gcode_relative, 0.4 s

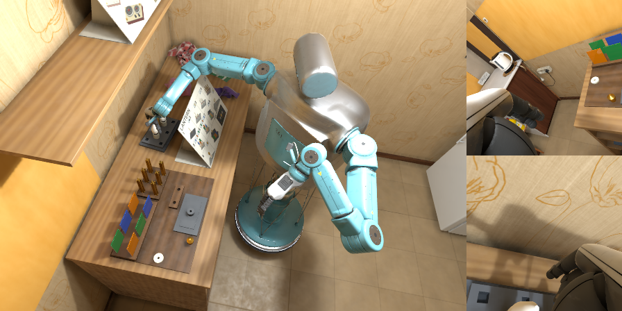R 435 -575 128, 0 0 -100, 0 -100 0, 70, tips 15 -11 123, 16 105 124, 6 44 78. L 376 171 387, 0 0 -100, -100 0 0, 96, tips 15 12 123, 21 -106 124, 4 -106 125. Base. Camera 807 391 1271, -41 -41 -82, -77 63 7

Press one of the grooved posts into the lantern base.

T1 G91 G1 X1.5 Y3.3 Z2.5 A0.0 B0.0 C0.0 S69.6
T1 M100 (thumb) -0.1 2.1 -0.2
T1 M100 (index) -0.4 -1.9 0.3
T1 M100 (middle) 0.3 1.4 -3.1
